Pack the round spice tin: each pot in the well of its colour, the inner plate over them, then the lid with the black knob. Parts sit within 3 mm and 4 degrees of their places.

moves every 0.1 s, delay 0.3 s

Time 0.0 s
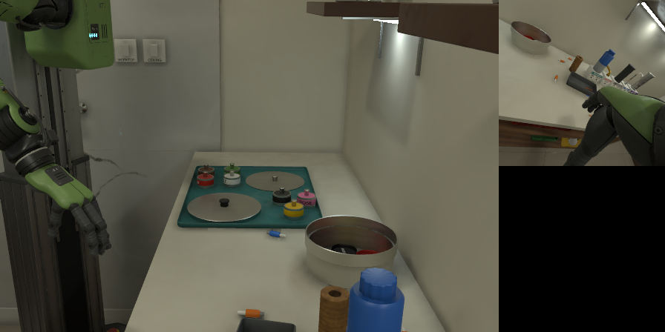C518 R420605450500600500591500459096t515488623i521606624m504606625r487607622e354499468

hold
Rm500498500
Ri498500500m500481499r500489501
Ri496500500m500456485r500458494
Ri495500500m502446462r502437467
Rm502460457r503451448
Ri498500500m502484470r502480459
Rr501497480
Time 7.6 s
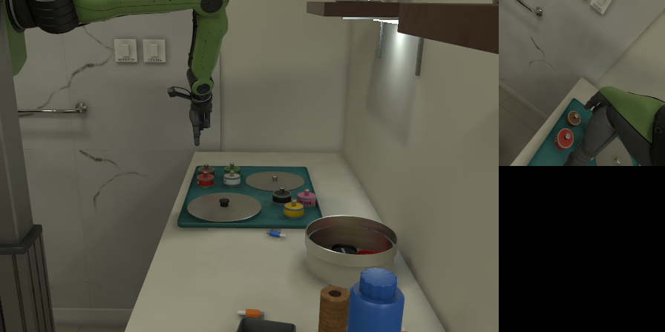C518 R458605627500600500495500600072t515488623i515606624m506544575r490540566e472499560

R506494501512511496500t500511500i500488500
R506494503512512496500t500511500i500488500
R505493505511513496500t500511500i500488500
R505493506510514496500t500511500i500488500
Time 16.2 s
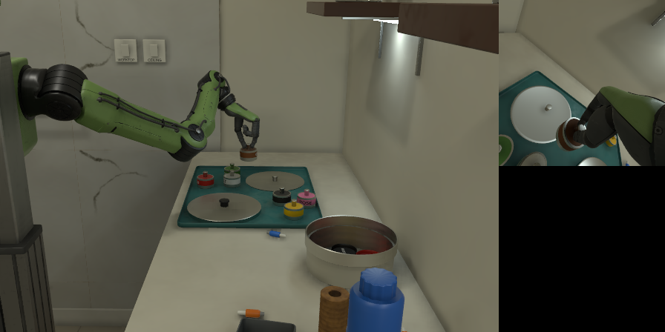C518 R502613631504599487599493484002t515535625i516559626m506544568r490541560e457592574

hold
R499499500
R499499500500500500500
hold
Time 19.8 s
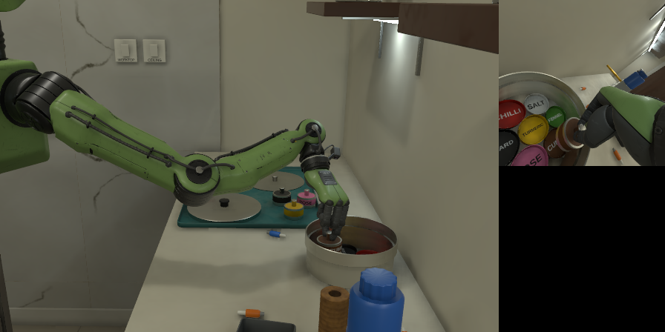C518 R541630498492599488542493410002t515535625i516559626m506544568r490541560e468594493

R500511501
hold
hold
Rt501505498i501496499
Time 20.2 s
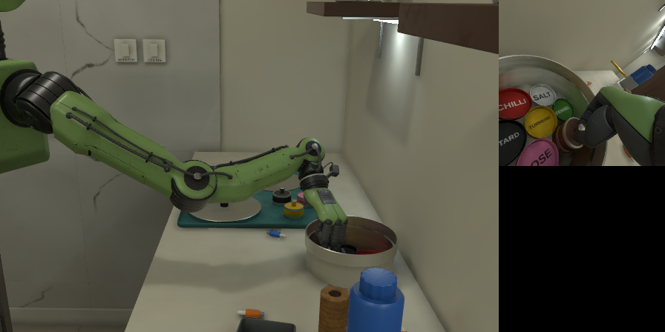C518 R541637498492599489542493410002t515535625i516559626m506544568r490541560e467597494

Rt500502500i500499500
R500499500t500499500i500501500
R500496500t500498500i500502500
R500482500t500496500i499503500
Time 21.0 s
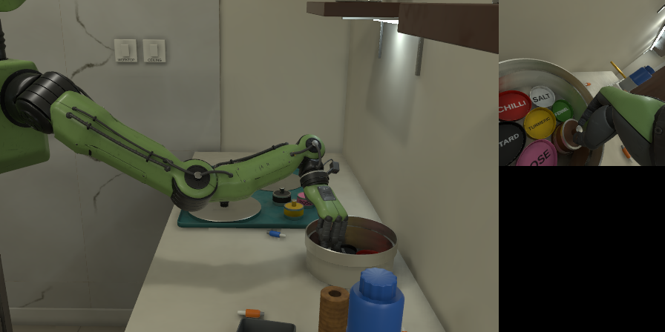C518 R541627499492599488543493410008t515530625i515564626m506544568r490541560e468595493

R487487550500473500500r500500503
R480499557500472500500m500500502
R474503557501472500500m500501502
R468505555501473500500
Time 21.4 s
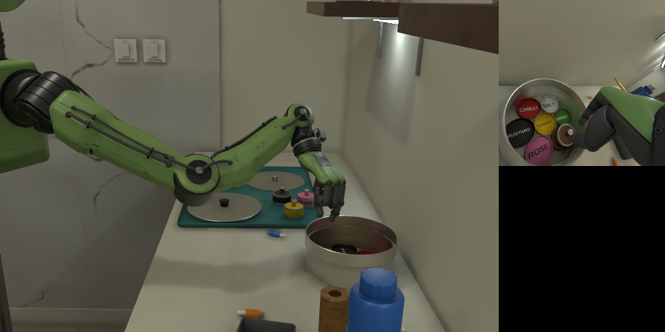C518 R537617515497599486571492430010t515529625i515565626m506543573r490540565e468595494

R463505553502474500500m500500501
R459505550502474500500
R457505548502474500500
R460505547503474500500
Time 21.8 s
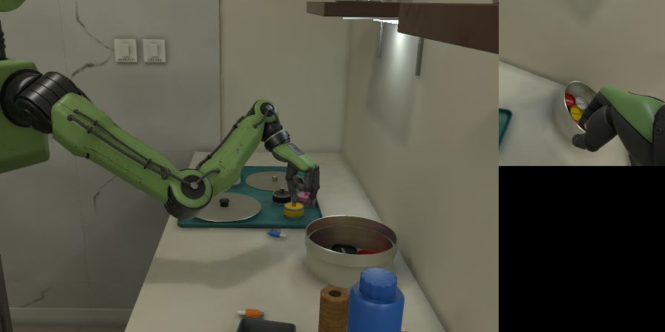C518 R523618538503599487593492463010t515529625i515565626m506544574r490540566e462605498

R463505549503473500500
R466505552503472501500
R468505555503472501500
R469505557503472501500
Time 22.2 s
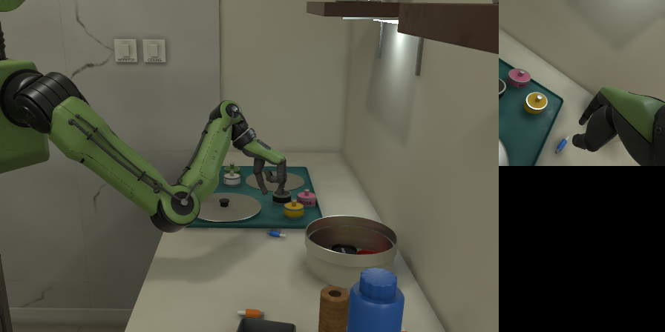C518 R508620555507599492600492497010t515529625i515565626m507543574r490540566e454615504

R469504557503473501500
R469504556502475501500
R469505555502476501500
R469505556502477501500
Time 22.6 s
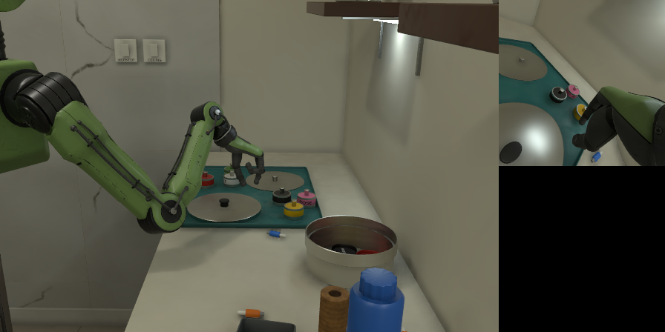C518 R495622579508600499592493537010t515529625i515565626m507543574r490540566e444622518

R468505556502478501500
R468505556502479501500
R468505556501479501500
R469506555501480500500
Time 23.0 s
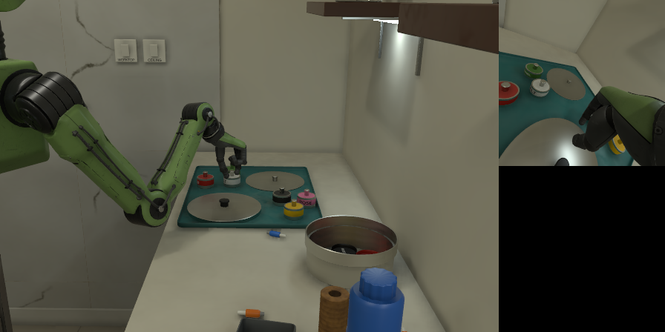C518 R481624602506600504574493567010t515529625i515565626m507543574r490540566e432624536

R471507552501482500500
R475509544500486500500
R480509533500489500500
R489506518
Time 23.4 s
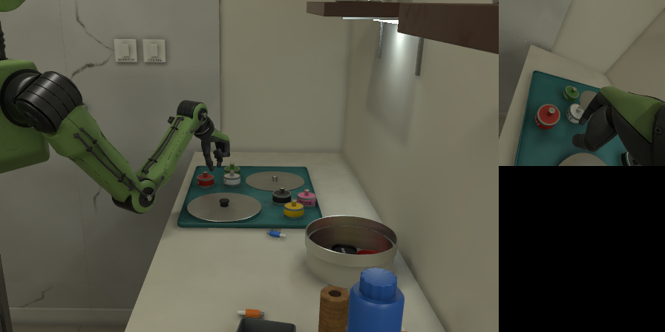C518 R467627628503600506549493587010t515529625i515565626m507543574r490540566e422620551

hold
R499501500
hold
R499500500500500500500
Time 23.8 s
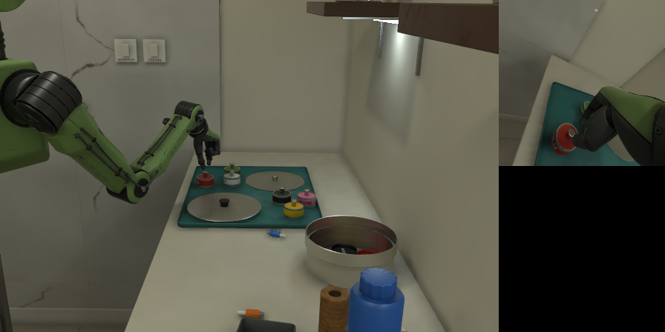C518 R463629635503600506543493590010t515529625i515565626m507543574r490540566e418618556

hold
R499504501t500498500i500502500
R498512502
R498517502
R499517501
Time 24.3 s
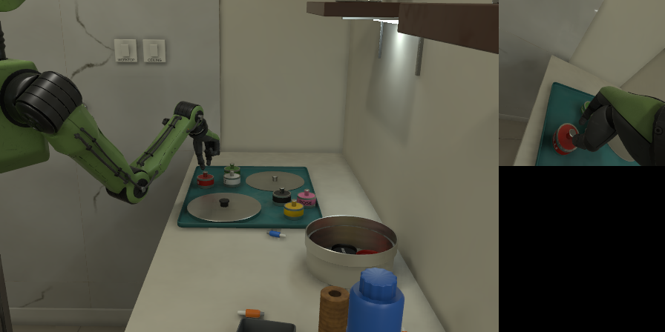C518 R463629635503600506542493590010t515529625i515565626m507543574r490540566e418618556

R500512500
Ri500500499
R500501500
hold
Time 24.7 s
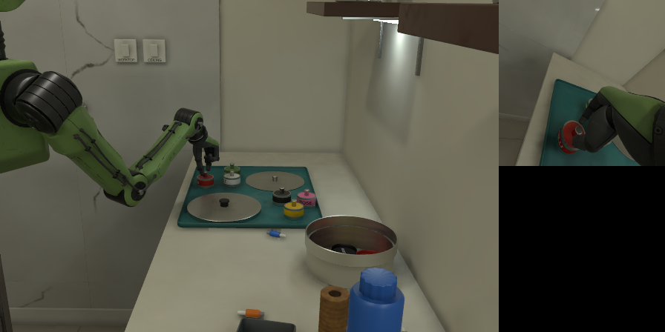C518 R462637635503600506542493590013t514527625i515567626m507543574r490540566e417620554

hold
Rt501506500i500497501
hold
Rt500506500i500495500
Rt500506500i501493500
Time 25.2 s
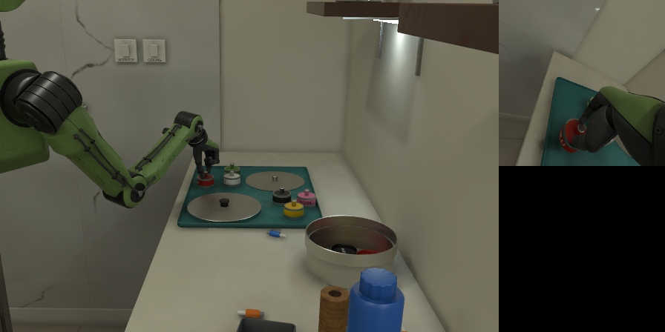C518 R462637635503600506542493590011t515528625i515566625m507543574r490540566e417620554

Rt500506500i501493500
Rt500502499i500497499
Rt501505498i501494498m500500499r500500499
Rt501506498m500500497r500500497
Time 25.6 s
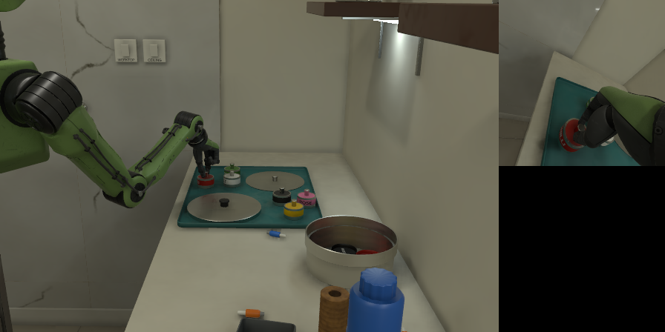C518 R462637635503600506542493590002t515535625i516560627m507543574r490540566e417620554

R499492500t501507498i501494498
R499477500500499500500t500507498m500500497r500500497
R501461499m500500497r500501497
R503450496500501500500
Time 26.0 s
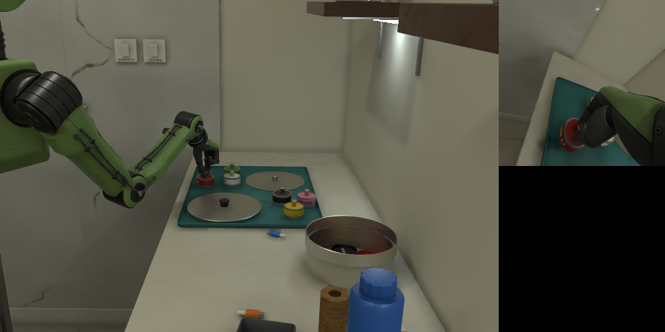C518 R462636635502600506542493590001t515535625i516559626m507543572r490540563e417620554

R511452486500505500500m500500497
R523464472500511500500
R533480461500516500500
R538492457500519500500
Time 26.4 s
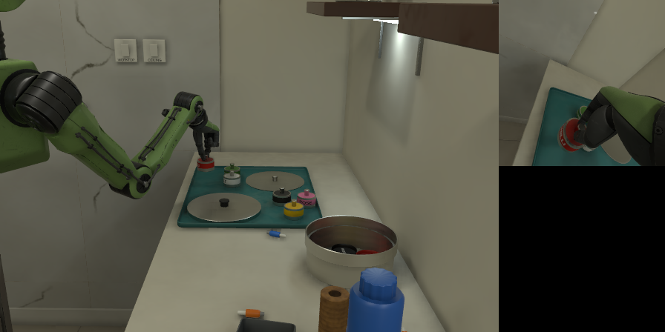C518 R465615631503600506546493588001t515536624i516559626m507544568r490541560e422614559

R539499455500520500500
R539500454500521500500
R539500454499522500500
R539500454499522500500
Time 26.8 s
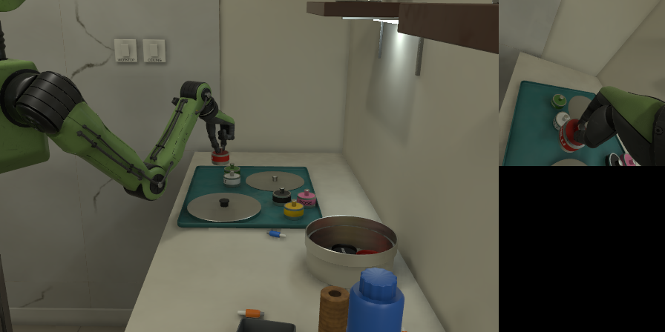C518 R479612615505600506567493574001t515536624i516559626m507544567r490541560e433615549

R539500454500522500500
R539500453500523500500
R539500454500523500500
R539500454499523500500
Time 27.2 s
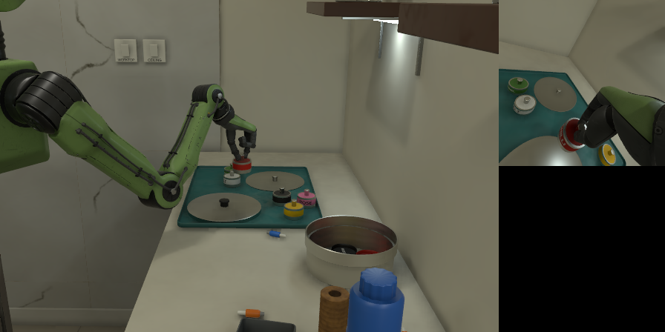C518 R496612596506600504587493549001t515536624i516559626m507544567r490541560e445615535

R540500453499523500500
R539500453500523500500
R539500454500523499500
R538500454500522499500
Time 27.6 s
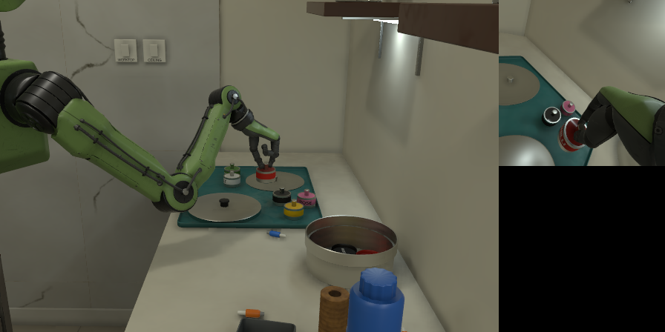C518 R513612576506600501599493516001t515536624i516559626m507544567r490541560e455611522

R539499454499521500500
R539499454499520500500t502506499r500500499
R538499454500519499500
R538500453500517499500
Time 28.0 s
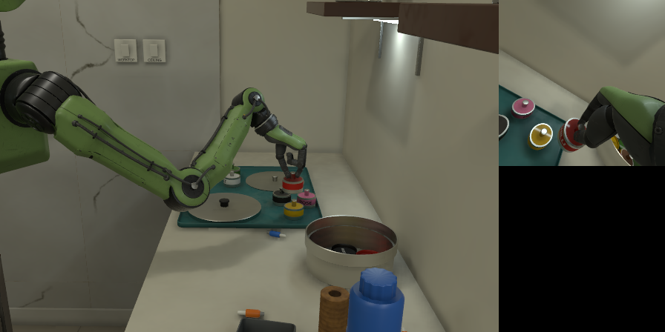C518 R530612557506600499598493483001t515536624i516559626m507544567r490541560e463604512

R538500453499514500500
R538500454499512500500
R538499455500509499500
R537499456500505499500
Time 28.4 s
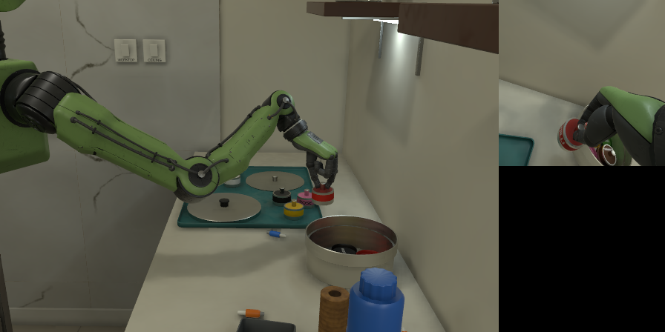C518 R547613537506600497591494458001t516535625i516559626m507544567r490541559e468596506

R533500461
R527500468
R518499479499498499500
R508499491
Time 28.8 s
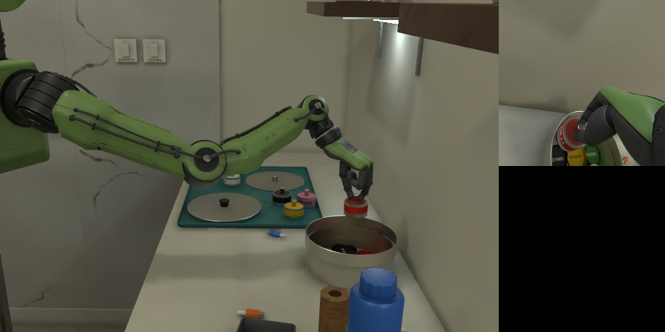C518 R565613517505600497586494450001t516535625i516559626m507544567r490541559e473586504

hold
Rt500506498
hold
hold
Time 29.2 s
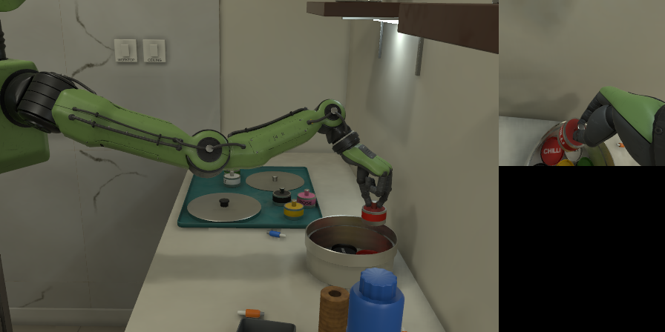C518 R568613513506600497587493452001t516535625i516559626m507544567r490541559e474582503

R500511500503504501500
R500522499505507502500
R501528500504505502500
R500530500502503501500
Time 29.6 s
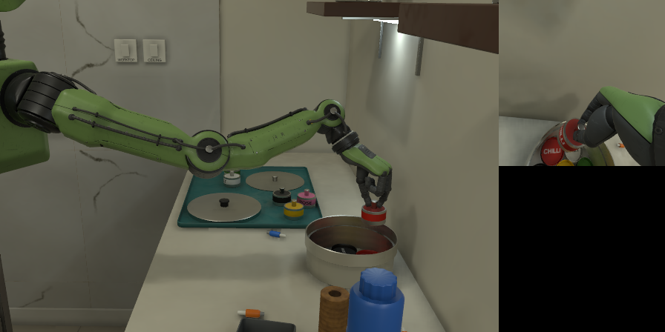C518 R568614513505600498586494450001t516535625i516559626m507544567r490541559e474582504

R500531500501501500500
R500530500500499500500
R500525500500498500500
R499519500
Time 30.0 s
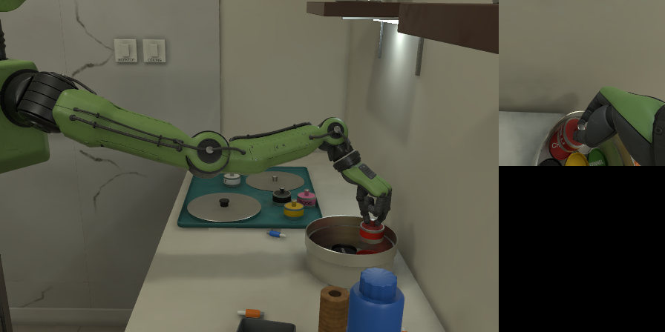C518 R568629513504600502584498445001t516535625i516559626m507544567r490541559e474584506

R499513500500499500500
R500509500
R500504500500499499500
hold
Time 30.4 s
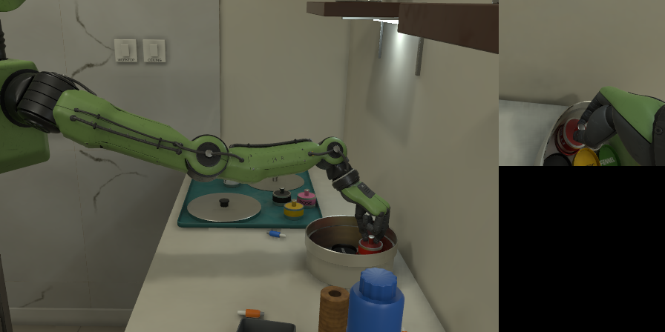C518 R568636513503600502585498447001t516535625i516559626m507544567r490541559e473586507

hold
Rt500505499i501496499
R500500500t500502500i500499500
R500499500t500499500i500501500
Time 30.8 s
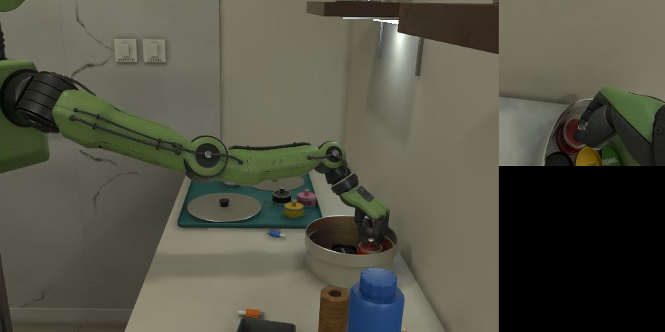C518 R568637513504600502585498447001t516535625i516559626m507544567r490541559e473586507

R500496500t500498500i499502500
R500483500500502500500t500497500i499503500
R499467501500503500500t500496500i499504500
R495455507500503500500t500496499
R489454515i500501500m500500502r500499503
R480469529t500499500m500500505r500499505
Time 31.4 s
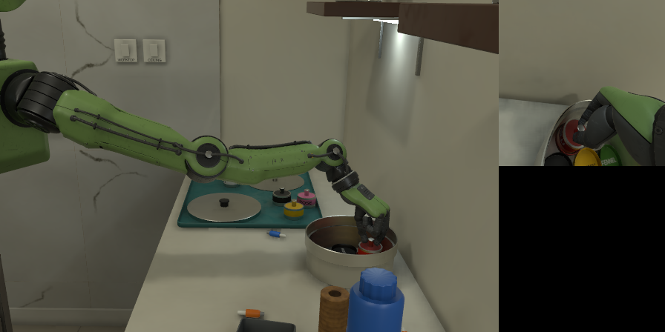C518 R568633513504600502584498446006t515532625i515562626m507544567r490541559e473585506

R472486540500498500500r500499505
R469499547499494500500m500499503
R468504548499491500500m499500502r500500502
R468505548500488500500m499500502
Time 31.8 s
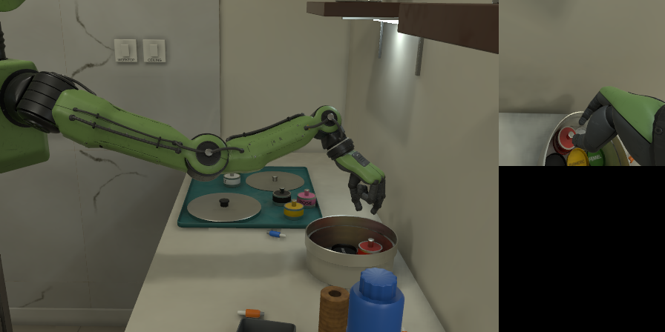C518 R562617522504600502583497444010t515529624i515564626m507543571r490540563e472588506

R469505548500485500500
R469505548500483500500
R470504546500482499500
R471504545500481499500
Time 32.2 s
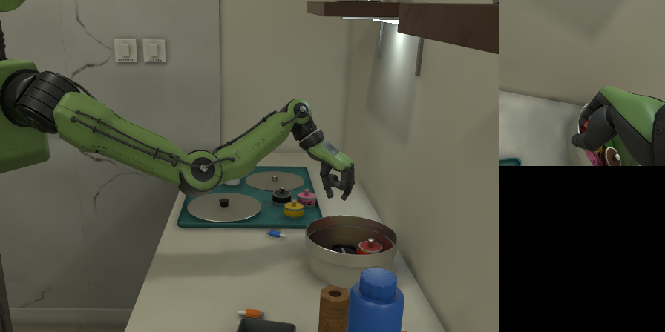C518 R548618542505600502590496458009t515529625i515564626m506543574r490540566e467598510

R472504543500481499500
R473504543500481499500
R474504542500481498500
R473504542500481498500
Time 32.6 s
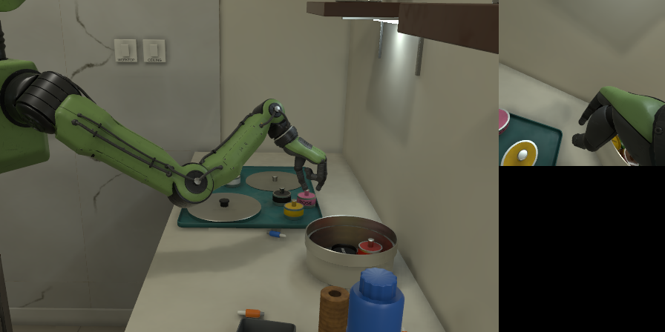C518 R534620563506600503599494487009t515529625i515564626m506543574r490540566e461606515

R472504543500481499500
R471504544500481499500
R472504544501481498500
R470504545501481498500
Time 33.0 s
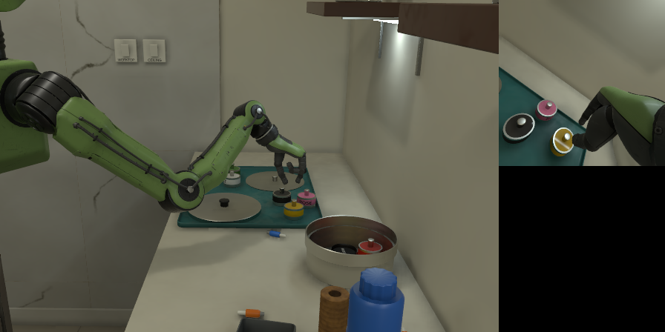C518 R522622580508600505598492516009t515529625i515564626m506543574r490540566e454611523

R469504546501481499500
R469504547501482499500
R469505548501482499500
R469504548501483499500
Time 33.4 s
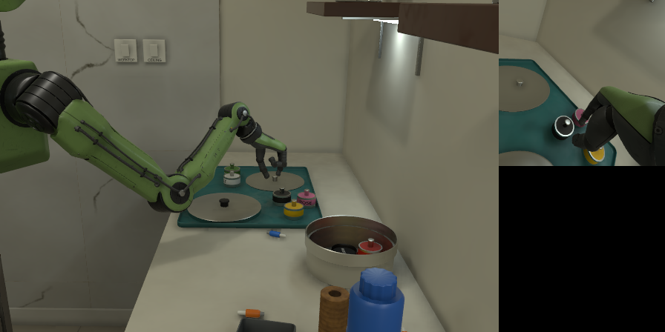C518 R509623599508599508590489543009t515529625i515564626m506543574r490540566e446615533

R468504548501483500500
R468505548500484500500
R469507546500485500500
R473509540500487500500
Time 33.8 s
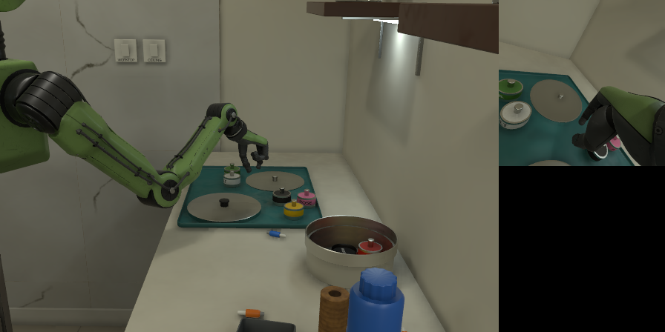C518 R498625617507599510577488562009t515529625i515564626m506543574r490540566e438615545

R479509531501491500500
R488506518501495500500
hold
hold
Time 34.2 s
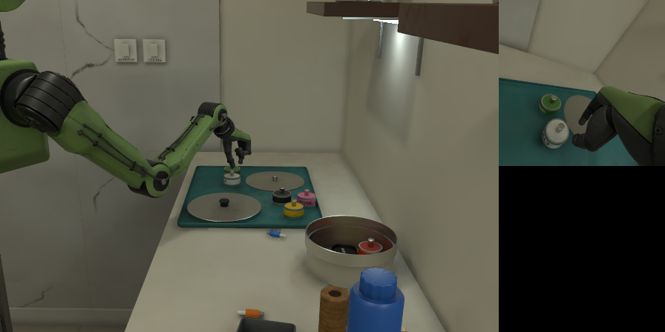C518 R486628635505599511563488577009t515529625i515564626m506543574r490540566e431612555

hold
R499509500t500498500i500502500
R499517500
R500519499
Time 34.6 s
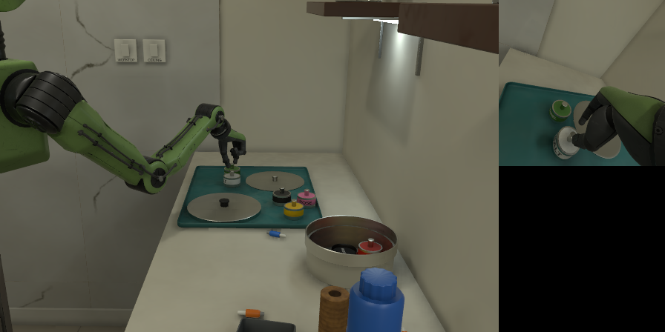C518 R484629638505599512560488579009t515529625i515564626m506543574r490540566e430612556

R501515499
R500509499
hold
hold
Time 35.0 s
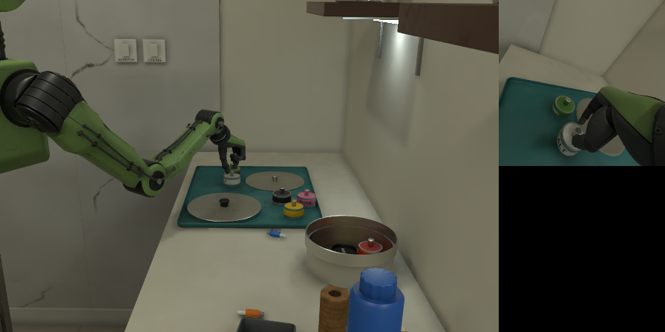C518 R484636638505599512561488579012t515527625i515566626m506543574r490540566e429614554

Rt500499500
Rt500505500i500495500
Rt500506500i500494500
R500501501i500493500
Rt500505500i500498500
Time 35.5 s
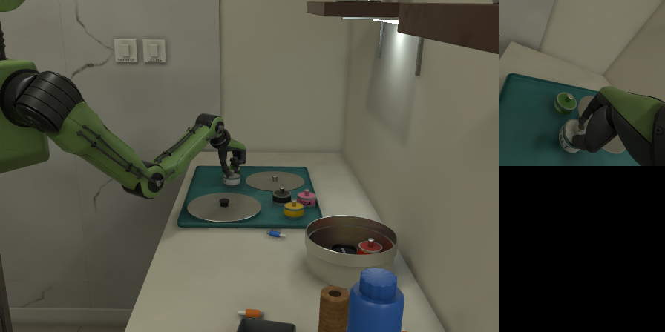C518 R483637638505599512561488579009t515530625i516564626m506543574r490540566e429614554

Rt500505500i500499499
Rt500503500
Rt500504498i501492498m500500499r500500499
Ri501490498m500500497r500500497
